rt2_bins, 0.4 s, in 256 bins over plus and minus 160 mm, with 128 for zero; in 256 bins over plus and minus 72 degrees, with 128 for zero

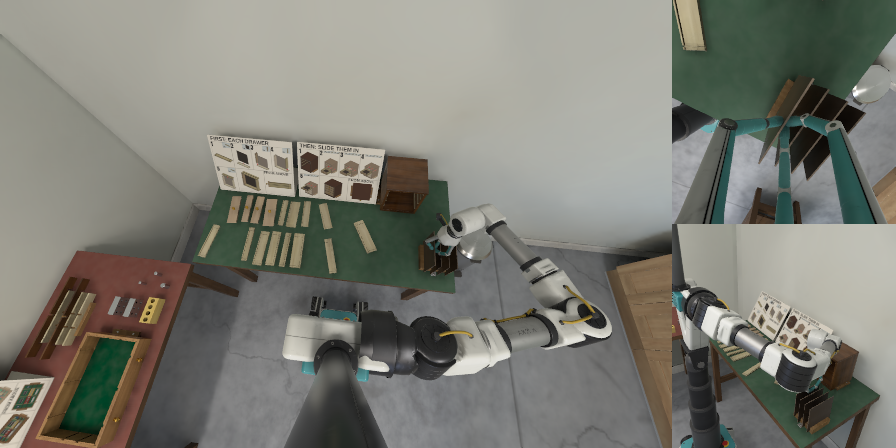R 410 -386 157, 1 0 -100, 0 -100 0, 0, tips 0 -7 198, 4 3 198, -3 3 199. Base. Camera 35 -5 1180, 40 5 -92, 12 -99 -1

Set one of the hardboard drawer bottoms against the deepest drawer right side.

0 128 128 142 128 129 128 184 128 128 128 128 128 128 128 128 128 128 128 128
